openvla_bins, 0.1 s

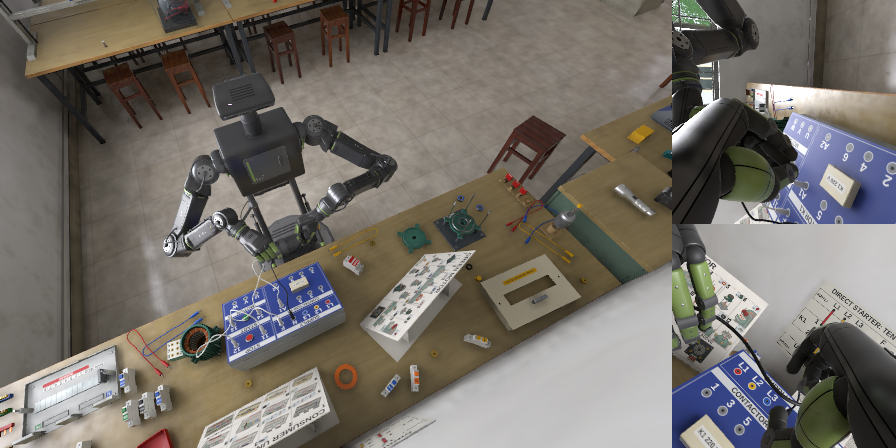R -206 119 1066, 50 70 51, 63 11 -77, 21, tips 17 22 107, 17 72 108, 6 44 74, -10 40 66, -21 39 59. L -110 61 1135, -10 93 34, 98 15 -12, 0, tips 16 -45 123, 22 -61 125, 4 -49 124, -12 -50 122, -28 -52 109. Base. Camera 2018, -4 -51 -86

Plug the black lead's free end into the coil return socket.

132 132 130 128 128 128 55 128 128 128 128 128 128 128 128 128 128 128 128 128 128 128 128 128 128 128 128 128 0 128 128 128 128 128 128 128 128 128 128 128 128 128 128 128 128 128 128
